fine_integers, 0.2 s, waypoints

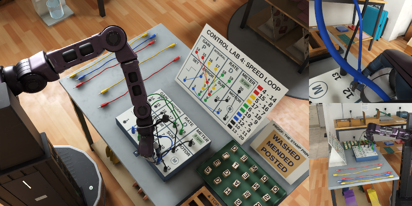R -287 -486 72, -37 -33 -87, -74 67 6, 0, tips 19 38 101, 12 55 106, 6 37 53, -8 36 47, -18 35 43. Base. Camera -690 -292 1170, 49 -21 -85, -39 -92 1
-28749,-48556,7191,10792,-24032,2111,0,1904,3798,10076,1243,5450,10607,577,3731,5300,-820,3614,4711,-1824,3533,4295,0,0,0

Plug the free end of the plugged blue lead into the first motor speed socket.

-28672,-48688,6615,10616,-24302,2139,0,1911,6596,8273,2191,1198,7984,571,3733,5292,-826,3623,4689,-1796,3538,4295,-6,-5,0
